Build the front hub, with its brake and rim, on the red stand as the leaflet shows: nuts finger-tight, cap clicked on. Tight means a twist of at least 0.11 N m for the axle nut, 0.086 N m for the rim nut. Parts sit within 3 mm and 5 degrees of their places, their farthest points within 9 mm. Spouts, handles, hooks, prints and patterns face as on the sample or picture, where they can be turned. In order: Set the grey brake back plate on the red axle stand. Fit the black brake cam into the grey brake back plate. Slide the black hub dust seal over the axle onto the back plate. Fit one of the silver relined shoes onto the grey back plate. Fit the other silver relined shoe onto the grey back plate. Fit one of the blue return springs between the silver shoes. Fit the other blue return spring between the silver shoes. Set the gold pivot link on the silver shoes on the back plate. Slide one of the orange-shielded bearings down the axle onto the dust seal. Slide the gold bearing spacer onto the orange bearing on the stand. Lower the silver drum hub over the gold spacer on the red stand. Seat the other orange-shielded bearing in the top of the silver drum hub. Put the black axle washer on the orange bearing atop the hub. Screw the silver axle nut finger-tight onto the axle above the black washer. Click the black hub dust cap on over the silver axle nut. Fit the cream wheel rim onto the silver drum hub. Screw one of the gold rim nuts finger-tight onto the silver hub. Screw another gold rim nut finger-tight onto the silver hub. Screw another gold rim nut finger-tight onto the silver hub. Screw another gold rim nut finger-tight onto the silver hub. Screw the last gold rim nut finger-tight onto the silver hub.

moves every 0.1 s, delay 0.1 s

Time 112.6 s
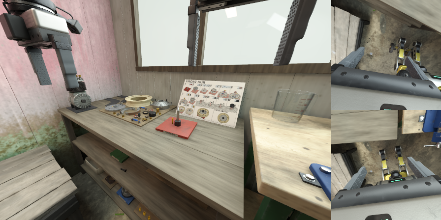C520 R527499298500600500591501458110e549472235 L437510317500600500591500458110e404484260 E525520

hold
R500498500 L500498500
R500493500e500493500 L500493500e500493500
R500486500e500484500 L500485500e500485500
R500479500e500479500 L500479500e500479500
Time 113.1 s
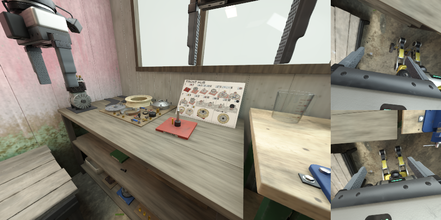C520 R527499298500600500591500458110e549473235 L437510317500600500591500458110e404485260 E525520

R500474500e499479502 L500474500e502477500
R500474500e499480502 L500474500e502477500
R500478500e500480501 L500478500e500479500
R500480500e500480500 L500480500e499480500
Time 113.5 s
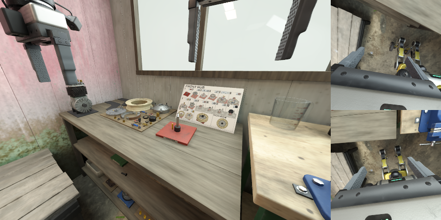C520 R527497298500600500591501458110e549474236 L437508317500600500591500458110e405484260 E525520

R500480500e500479500 L500480500e500480500
R500480500e500479500 L500480500e500479500
R500479500e500479500 L500480500e500479500
R500479500e500479500 L500480500e500479500
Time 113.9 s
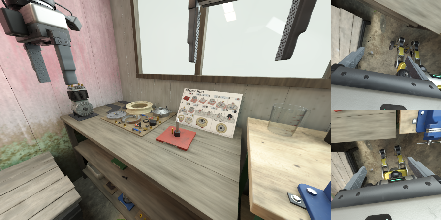C520 R527498298500600500591500458110e549474236 L437508317500600500591500458110e405484260 E525520

R500480500e500479500 L500480500e500480500
R500481500e500479500 L500480500e499480500
R500483500e501478498 L500483500e498481500
R500489500e502481497 L500489500e497485499
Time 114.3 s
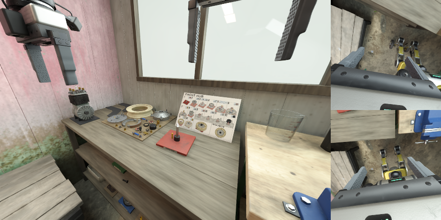C520 R527498298500600500591500458110e549474236 L437509317500600500591500458110e405484260 E525520

hold
L500500500
hold
hold
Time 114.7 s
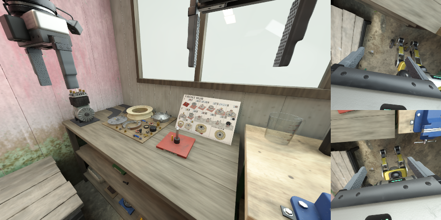C520 R527500298500600500591500458110e549472235 L437510317500600500591500458110e404484260 E525520

hold
B500500499
B500500496
B500500490
B500500484
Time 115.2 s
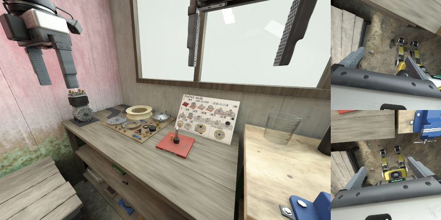C520 R527499298500600500591501458110e549472235 L437510317500600500591500458110e404484260 E525520

B500500478
B500500472
B500500466
R501500500 L501500500 B500500461
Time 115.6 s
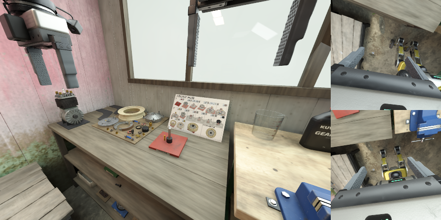C520 R527499298500600500591501458110e549472236 L437510317500600500591500458110e404484259 E525520

B500500456
B500500450
B500500445
B500500441
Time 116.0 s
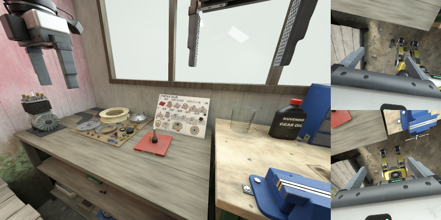C520 R527499298500600500591501458110e549472235 L437510317500600500591500458110e404484260 E525520

B500500437
L501499501 B500500433
B500500429
B500500425
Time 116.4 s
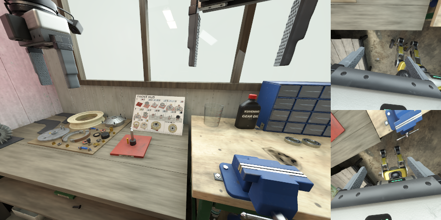C520 R527499298500600500591501458110e549472236 L438510318500600500591500458110e403484258 E525520

B500500422
B500500420
B500500418
B500500416
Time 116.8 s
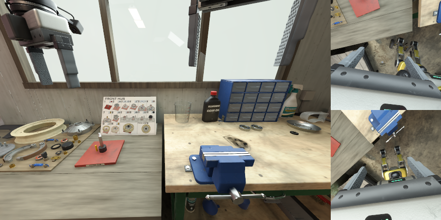C520 R527499298499600500591501458110e549472236 L438510318500600500591500458110e403483257 E525520

B500500414
B500500413
B500500413
B500500413
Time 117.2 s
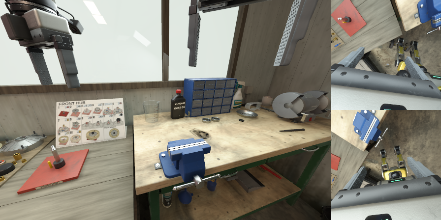C520 R527499298499600500591501458110e549472236 L438510318500600500591500458110e403483257 E525520

B500500413
B500500414
B500500415
B500500416
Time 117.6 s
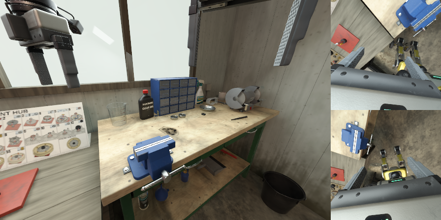C520 R527499298499600500591501458110e549472236 L438510318500600500591500458110e403483257 E525520

B500500418
B500500420
B500500423
B500500426
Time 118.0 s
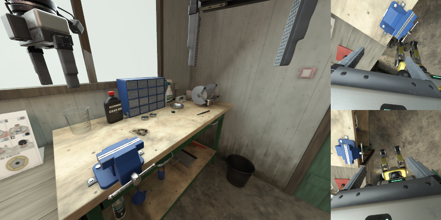C520 R527499298499600500591501458110e549472235 L438510318500600500591500458110e405483260 E525520

B500500430
B500500433
B500500437
B500500441
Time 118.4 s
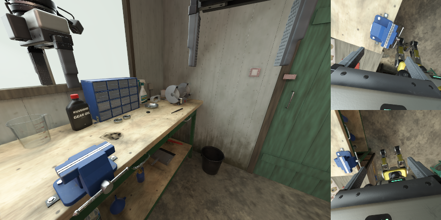C520 R527499298499600500591501458110e549472235 L438510318500600500591500458110e405483260 E525520

B500500446
L499500499 B500500452
B500500457
B500500462
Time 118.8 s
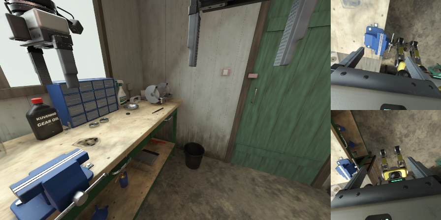C520 R527499298499600500591501458110e549472236 L438510317500600500591500458110e404484259 E525520

B500500467
B500500473
B500500479
R499500500 L499500500 B500500485
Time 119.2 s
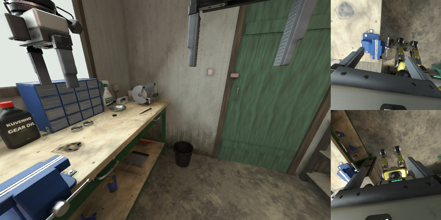C520 R527499298499600500591501458110e549472235 L437510317500600500591500458110e404484259 E525520

B500500491
B499500496
B493500499
B482500501
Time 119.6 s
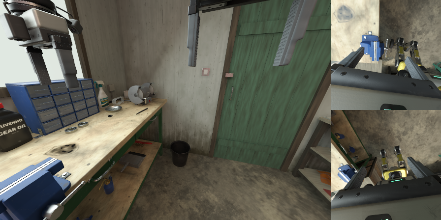C520 R527499298500600500591501458110e549472235 L437510317500600500591500458110e404484260 E525520

L499500498 B470500501
B458500501
B449500500
B442500501
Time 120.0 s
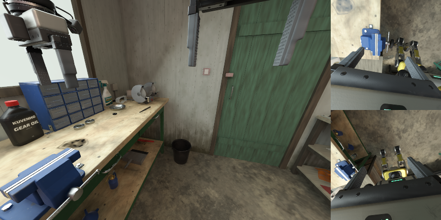C520 R527499298499600500591501458110e550472237 L437510317500600500591500458110e405484262 E525520

B437500501
B434500501
B433500501
B435500501
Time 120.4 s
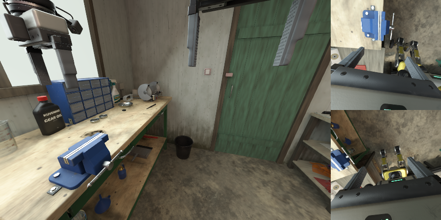C520 R527499298500600500591501458110e549472235 L437510317500600500591500458110e404484260 E525520

B440500501
B447500501
B455500501
B465500501
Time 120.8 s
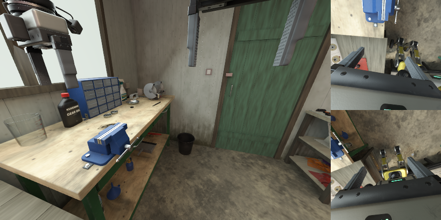C520 R527499298500600500591501458110e550472237 L437510317500600500591500458110e405484263 E525520

B477500500
B489500500
hold
B500500500
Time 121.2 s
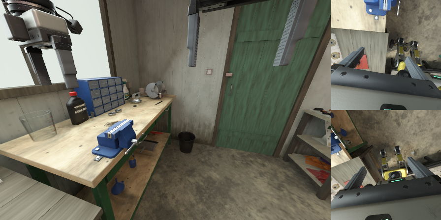C520 R527499298500600501591501458110e549472235 L437510317500600500591500458110e404484260 E525520

B498500500
B496500500
B496500500
B495500500
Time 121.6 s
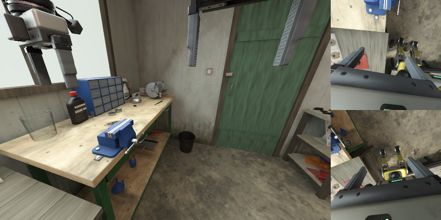C520 R527499298500600500591501458110e549472235 L437510317500600500591500458110e404484260 E525520

B494500500
B493500500
B493500500
B492500500
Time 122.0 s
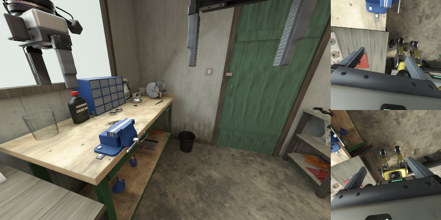C520 R527499298500600500591501458110e549472235 L437510317500600500591500458110e404484260 E525520

B491500500
B491500501
B490500501
B490500500
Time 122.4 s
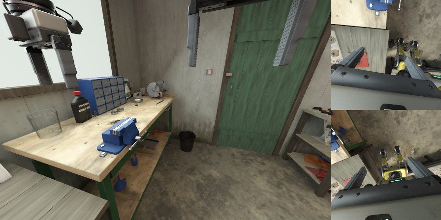C520 R527499298500600500591501458110e549472235 L437510317500600500591500458110e404484261 E525520

B490500500
B490500500
B489500500
B489500500
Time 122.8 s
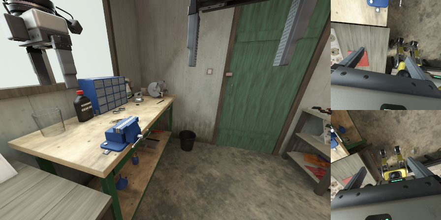C520 R527499298500600500591501458110e549472235 L437510317500600500591500458110e404484260 E525520

B489500500
B489500500
B489500500
B489500501
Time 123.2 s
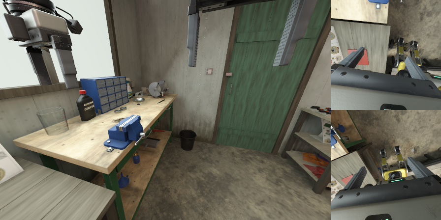C520 R527499298500600500591501458110e549472235 L437510317500600500591500458110e404484261 E525520

B490500501
B490500500
B491500500
B491500500
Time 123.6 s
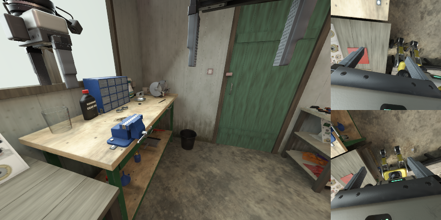C520 R527499298500600500591501458110e549472235 L437510317500600500591500458110e404484260 E525520

B492500500
B492500500
B493500500
B494500500
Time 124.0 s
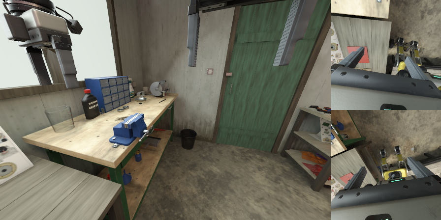C520 R527499298500600500591501458110e549472235 L437510317500600500591500458110e404484260 E525520

B495500500
B496500500
B497500500
B498500500
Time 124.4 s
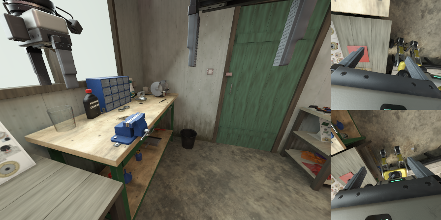C520 R527499298500600500591501458110e549472235 L437510317500600500591500458110e404484260 E525520

B498500500
hold
hold
hold
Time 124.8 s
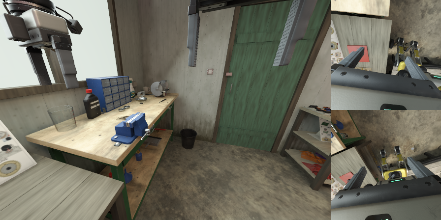C520 R527499298500600500591501458110e549472235 L437510317500600500591500458110e404484260 E525520

hold
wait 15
B500500503
B500500510
B500500519
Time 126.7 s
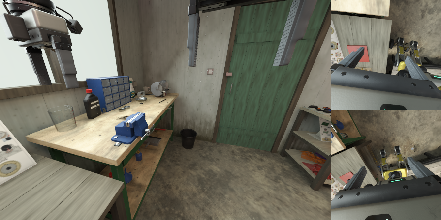C520 R527499298500600500591501458110e549472235 L437510317500600500591500458110e404484260 E525520

B500500529
R499500500 L499500500 B500500539
B500500548
L499500499 B500500556
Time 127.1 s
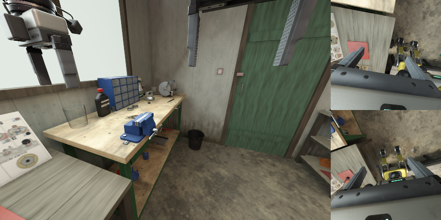C520 R527499298500600500591501458110e549472236 L437510317500600500591500458110e403484258 E525520

B500500563
B500500569
B500500574
L499500500 B500500578
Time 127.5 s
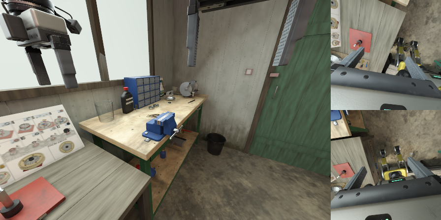C520 R527499298500600500591501458110e549472235 L437510317500600500591500458110e404484260 E525520

R499500500 B500500581
B500500582
B500500583
B500500582
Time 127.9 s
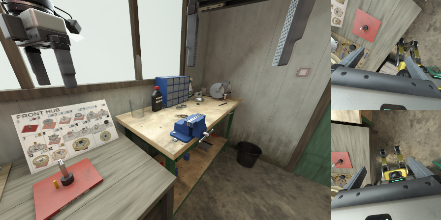C520 R526499298500600500591500458110e549472235 L437510317500600500591500458110e404484260 E525520

B500500579
B500500575
B500500571
B500500566
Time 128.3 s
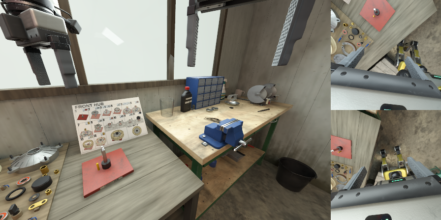C520 R526499298500600500591500458110e549472235 L437510317500600500591500458110e404484260 E525520

B500500559
R501500500 L501500500 B500500551
B500500543
B500500534
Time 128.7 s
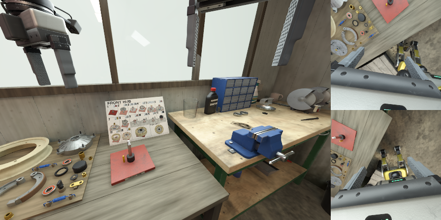C520 R526499298500600500591500458110e549472235 L437510317500600500591500458110e404484260 E525520

B500500525
L501500501 B500500515
R501500500
hold
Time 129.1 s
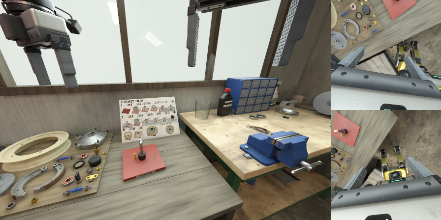C520 R527499298500600500591500458110e549472235 L437510317500600500591500458110e404484260 E525520

hold
hold
hold
E512505
E539516
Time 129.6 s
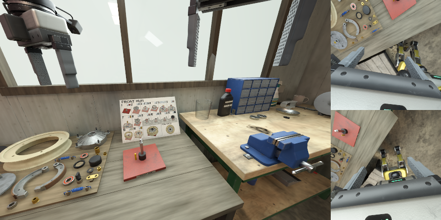C520 R527499298500600500591501458110e549472235 L437510317500600500591500458110e404484260 E525520

E573530
E600541
E610546
E599541
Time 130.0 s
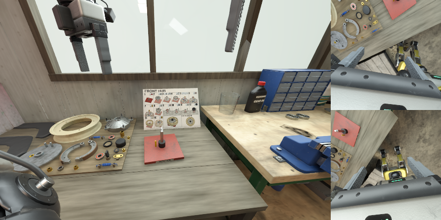C525 R539498292500600500582501443110e550471226 L455508328500600500582500442110e412482277 E535524

E570529
hold
hold
hold
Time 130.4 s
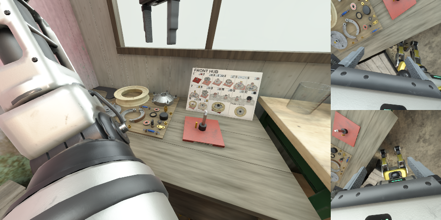C534 R561494273500600501554501416110e546467208 L497505338500600500553500416110e438478308 E558534

hold
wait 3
L499500501
L497499505501499499500
L492497511502497497500
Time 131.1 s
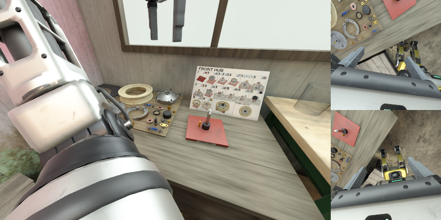C535 R562494271500600501551501414110e545467207 L500505339500600500551500414110e440478311 E560535

L486496518503495495500e489507499
L480496524504493493500e485509498
L473496530505491492500e482512498
L466497535505489491500e479516499
